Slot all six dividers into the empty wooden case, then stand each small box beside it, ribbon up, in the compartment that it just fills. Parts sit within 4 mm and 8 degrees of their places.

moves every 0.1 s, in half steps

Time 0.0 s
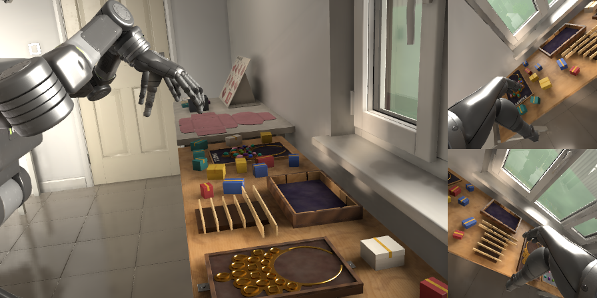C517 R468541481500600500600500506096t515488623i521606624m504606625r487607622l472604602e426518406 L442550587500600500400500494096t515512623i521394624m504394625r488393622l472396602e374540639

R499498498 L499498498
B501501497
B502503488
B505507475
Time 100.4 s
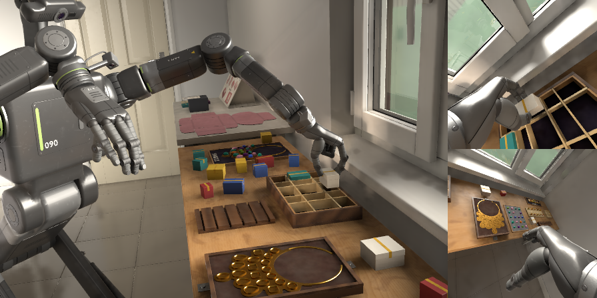C517 R448552427500600500580500440096t515488623i521606624m504606625r487607622l472604602e370531396 L563597515500600500401500487030t515476624i524431625m507431626r490458556l478458551e494517571

hold
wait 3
L497496502
hold
hold
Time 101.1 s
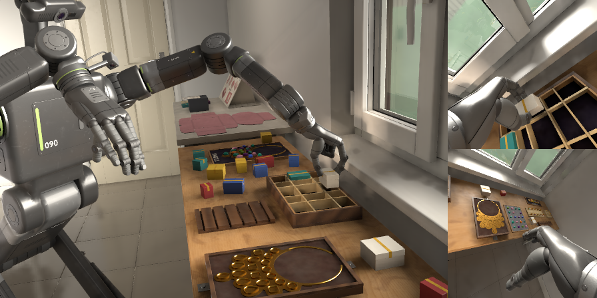C517 R448552427500600500580500440096t515488623i521606624m504606625r487607622l472604602e370531396 L563597515500600500401500487030t515476624i524431625m507431626r490458556l478458551e494517571

hold
L497498500
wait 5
L496498501502498499500
L496500501504498499500
L496504501
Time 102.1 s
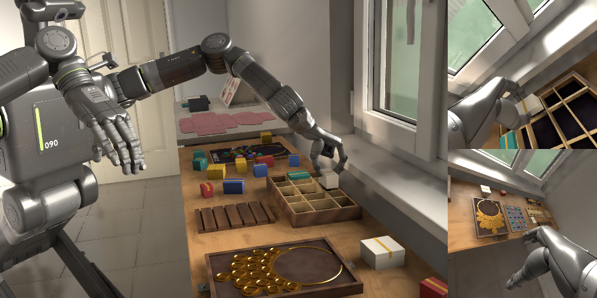C517 R448552427500600500580500440096t515488623i521606624m504606625r487607622l472604602e370531396 L562597515501600501401501486030t515476624i524431625m507431626r490458556l478458551e494517570

L496506501
L497506500
L497504500
L498506501m499505498r500499500
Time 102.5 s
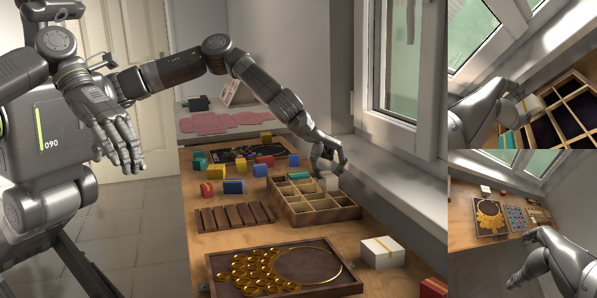C517 R448552427500600500580500440096t515488623i521606624m504606625r487607622l472604602e370531396 L562599515500600502401501486030t515476624i524431625m507431626r490458556l478458551e494517570

L497508500
L497510500
L497510500
L498510501
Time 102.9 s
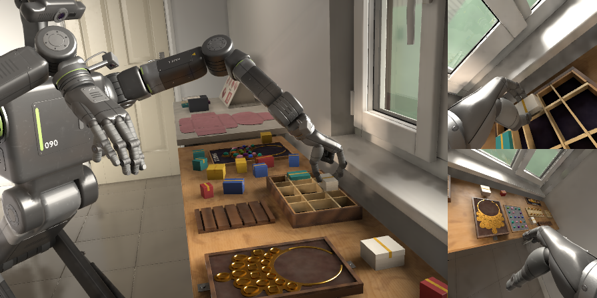C517 R448552427500600500580500440096t515488623i521606624m504606625r487607622l472604602e370531396 L562602515500600502401501486030t515476624i524432625m506432625r490457556l478458551e495519569

L498508501
L497508500
L497508500
L497506500
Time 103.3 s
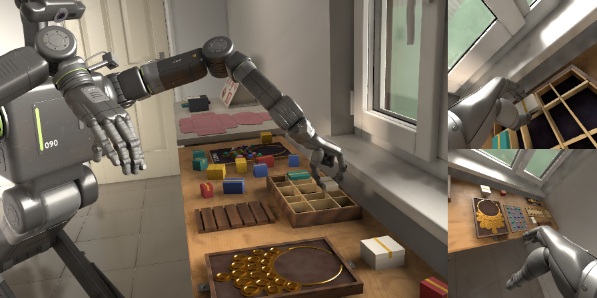C517 R448552427500600500580500440096t515488623i521606624m504606625r487607622l472604602e370531396 L562604515500600502401501486030t515476624i524432625m506432625r490457556l478458551e495520569

L498502501
hold
hold
Lt500494499i500503500m500503499
L497496500t500498500i500501500m500501500
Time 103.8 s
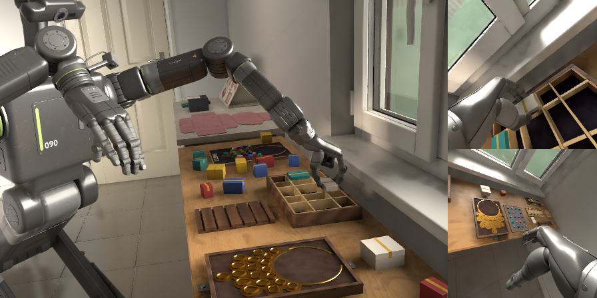C517 R448552427500600500580500440096t515488623i521606624m504606625r487607622l472604602e370531396 L562605515501600502401501486030t515477624i524432625m506432625r490457556l478458551e495520568

Lt500501500i500499500m500499500
L497496500t500501500i500498500m500498500
L498492501t500502500i500498500m500498500
L498484501t500502500i500497500m500497500
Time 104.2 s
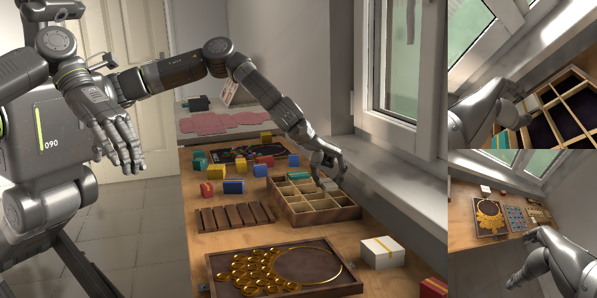C517 R448552427500600500580500440096t515488623i521606624m504606625r487607622l472604602e370531396 L562604515500600502401501486034t515479624i524430625m506430625r490457556l478458551e495520569

L498460501
L497430500i500497500m500497500r500501502l500501501
L496390505r500500504l500502505
L493372518r500501504l500501504
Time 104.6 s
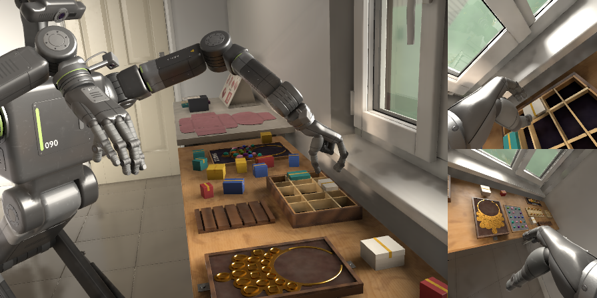C517 R448552427500600500580500440096t515488623i521606624m504606625r487607622l472604602e370531396 L562595515501600502401501486038t515480624i524427625m506427625r490458557l478459551e493514572

L481392562r500502506l501502504
L467432607498500501500r500502505l501501504
L461472639r500501504l501501504e459518643
L460490644
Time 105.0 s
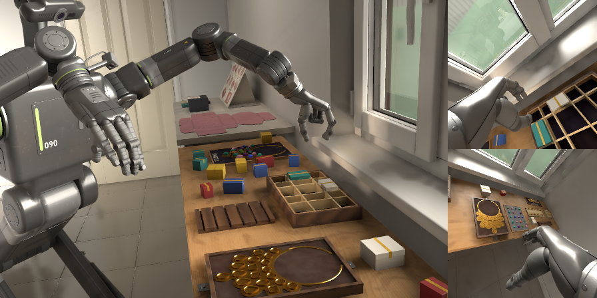C517 R448552427500600500580500440096t515488623i521606624m504606625r487607622l472604602e370531396 L557576534501600501401501486039t515480624i524426625m506426625r490460564l479461558e486510594

L462500633498500501500r500500502
L466500615l500500501
L473498585
L480498557
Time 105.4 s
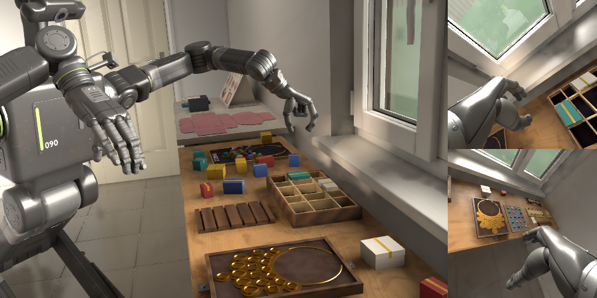C517 R448552428500600500580500440096t515488623i521606624m504606625r487607622l472604602e370531396 L551576556500600500401500486039t515480624i524426625m506426625r490460566l479461559e475522617

L489498528
hold
L498498501
hold
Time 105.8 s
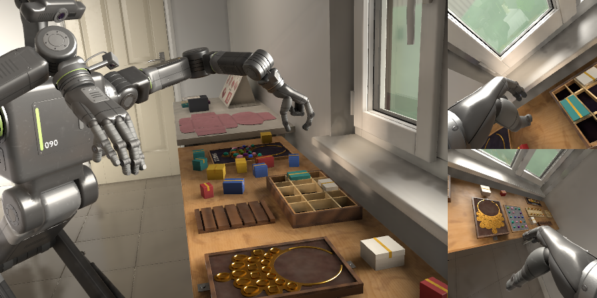C517 R448552427500600500580500440096t515488623i521606624m504606625r487607622l472604602e370531396 L549576562500600500401500486039t515480624i524426625m506426625r490460566l479461560e474526620

hold
L497496502
L500492510
L502484526500500497500
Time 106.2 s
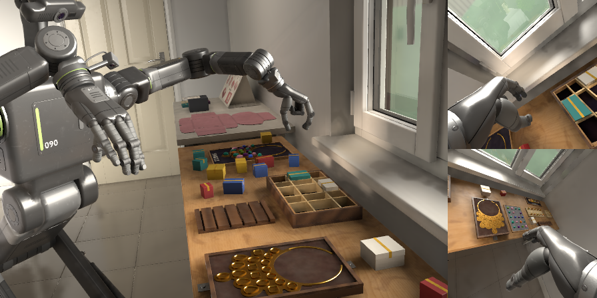C517 R448552427500600500580500440096t515488623i521606624m504606625r487607622l472604602e370531396 L550576563500600500401500486039t515480624i524426625m506426625r490460566l479461560e473526620

L505476546502502496500
L505474564504504495500
L502476570502506496500
L498484571502506499500
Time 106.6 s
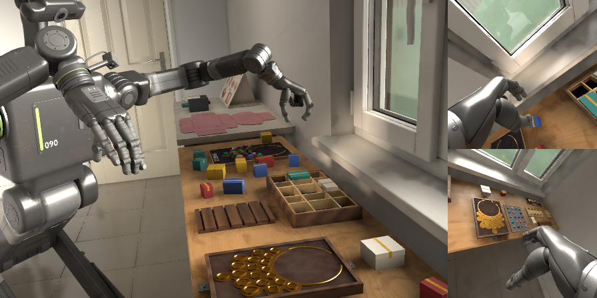C517 R448552428500600500580500440096t515488623i521606624m504606625r487607622l472604602e370531396 L551571576503600501401503489039t515480624i524426625m506426625r490460566l479461560e469537626

L495494564503510500500e482592509
L494504549501512502500e488598497
L493512530500516503500e495596484
L492518519500516503500e499582478
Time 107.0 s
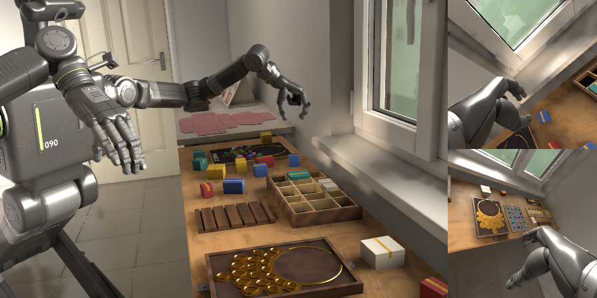C517 R448552428500600500580500440096t515488623i521606624m504606625r487607622l472604602e370531396 L550573585501600501400501499039t515480624i524426625m506426625r490460566l479461560e466556626

L494516505500516503500e504570472
L496512498498514501500e507554472
L496506495498510501500e506536478
L496504498
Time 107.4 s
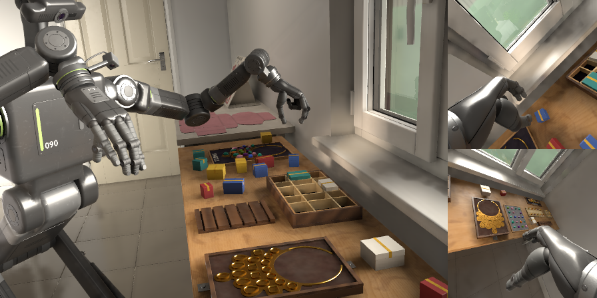C517 R448552427499600500580500440096t515488623i521606624m504606625r487607622l472604602e370532396 L550576585500600500400500507039t515480624i524426625m506426625r490460566l479461560e467567620

L496498498500502500500
L497498500
hold
hold
L498524504500502500500
